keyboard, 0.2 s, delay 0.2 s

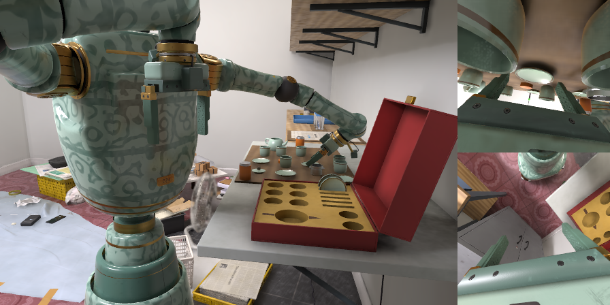R -88 102 592, 0 100 0, 63 0 78, 110. L 332 328 1269, -64 71 30, -42 0 -91, 95. Base. Camera 362, 0 23 97, 100 -1 0

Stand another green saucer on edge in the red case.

L> f2 x31
